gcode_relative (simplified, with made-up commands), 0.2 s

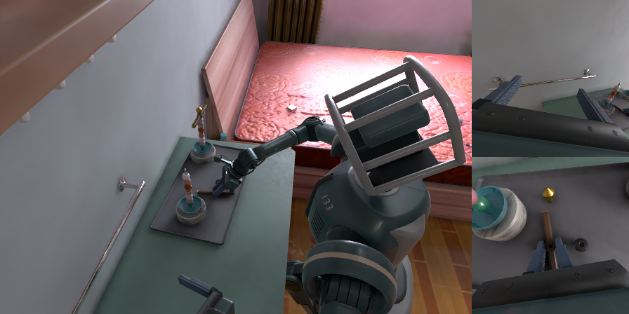R 521 -185 802, 55 21 -81, 34 -94 -1, 21. L 367 394 1157, 98 -16 -14, -19 -97 -16, 110. Base. Camera 151 594 1769, 26 -69 -68, -94 -34 0

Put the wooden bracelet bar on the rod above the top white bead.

T1 G91 G1 X-1.0 Y0.4 Z20.9 A0.0 B0.0 C0.5 S0.0
